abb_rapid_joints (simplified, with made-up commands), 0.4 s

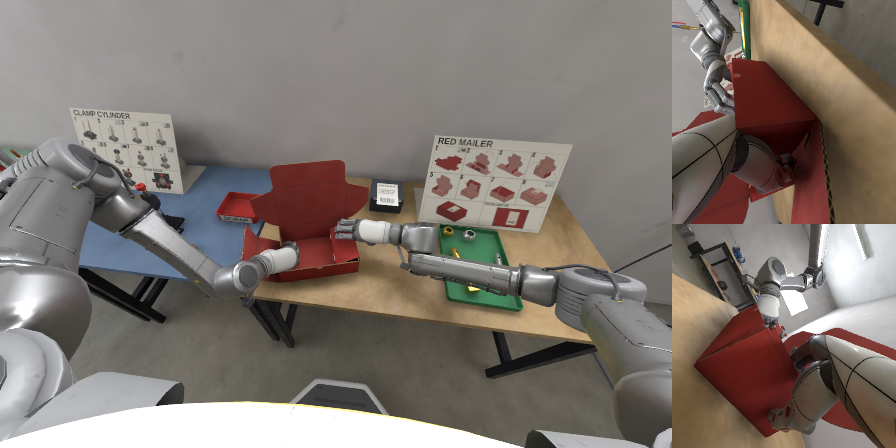R joints 44 41 -80 89 5 19 18, 592 19 57, 41 58 -70, -20 81 55, 51, tips 13 18 134, 25 85 136, 7 84 135, -11 84 131. L joints 71 55 -136 115 -38 -61 71, 531 219 24, 72 31 -61, -34 94 8, 0, tips 17 -41 134, 26 -54 134, 6 -54 134, -11 -53 131. Torso joints 776. Base. Head 6 50. Camera 130 7 671, 64 7 -77, 11 -99 0
T_ROB_R: MoveAbsJ [43.8,41.2,-79.9,89.5,5.1,18.5,18.1], v10, fine, tool0;
T_ROB_R: g_MoveTo 50.5;
T_ROB_R: Set_thumb [13.2,17.8,133.8];
T_ROB_R: Set_index [25.2,85.2,135.7];
T_ROB_R: Set_middle [6.5,83.8,134.8];
T_ROB_R: Set_ring [-11.2,83.9,131.4];
T_ROB_L: MoveAbsJ [70.9,54.8,-135.7,115.2,-38.4,-61.0,71.0], v10, fine, tool0;
T_ROB_L: g_MoveTo 0.0;
T_ROB_L: Set_thumb [17.0,-41.0,133.8];
T_ROB_L: Set_index [26.4,-54.4,134.2];
T_ROB_L: Set_middle [5.7,-54.3,134.1];
T_ROB_L: Set_ring [-11.4,-53.2,130.6];
Set_torso [776.3];
Set_base [0.0,0.0,0.0];
Set_head [6.1,49.9];

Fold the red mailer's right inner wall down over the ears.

T_ROB_R: MoveAbsJ [42.5,40.6,-78.7,88.6,5.0,19.1,16.7], v20, fine, tool0;
T_ROB_R: g_MoveTo 49.1;
T_ROB_R: Set_thumb [13.3,18.3,133.9];
T_ROB_R: Set_index [25.1,83.6,136.2];
T_ROB_R: Set_middle [6.5,83.7,134.7];
T_ROB_R: Set_ring [-11.2,84.0,131.4];
T_ROB_L: MoveAbsJ [69.6,53.9,-135.8,113.9,-39.4,-62.5,70.7], v20, fine, tool0;
T_ROB_L: Set_thumb [21.3,-72.7,118.2];
T_ROB_L: Set_index [21.5,-39.7,126.9];
T_ROB_L: Set_middle [6.1,-47.2,129.7];
T_ROB_L: Set_ring [-11.3,-50.5,129.5];
Set_torso [775.5];
Set_base [-0.1,-0.1,0.0];
